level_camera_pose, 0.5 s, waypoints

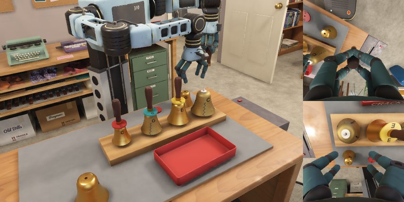R 142 405 899, -1 100 1, -89 -1 -46, 67, tips 19 -41 126, 19 42 126, -19 41 126, -19 -41 126. L 250 350 1076, 0 100 0, 60 0 80, 0, tips 19 4 130, 19 -5 131, -19 -4 130, -19 5 130. Base. Camera 599, -3 49 87, 100 6 0
R535601475499600501411499454067t500500500i500500500m500500500r500500500 L562587519500600500560500580000t500500500i500500500m500500500r500500500 B500500500

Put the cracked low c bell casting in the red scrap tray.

R547617464500600500411500454066 L563587519500600500560500580000t499470477i500542460m500541462r500459462
